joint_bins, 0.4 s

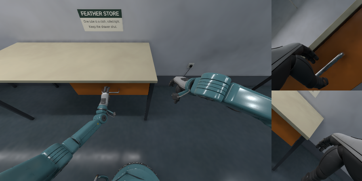R joints 66 53 -58 136 34 -91 68, 492 -199 902, 14 0 -99, 99 0 14, 89, tips 15 -5 124, 21 99 126, 4 98 126. L joints 30 16 -36 56 -121 -41 150, 657 219 702, 89 1 -46, -46 0 -89, 58, tips 15 -13 124, 21 -86 125, 4 -86 125. Torso joints 219. Base. Head 0 49. Camera 184 0 1269, 66 0 -75, 0 -100 0

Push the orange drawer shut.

128 128 128 128 128 128 128 236 128 128 128 128 128 128 128 128 128 81 139 151 198 138 142 93 173 128 132 128 128 124 128 128 123 128 128 128 128 128 128 128
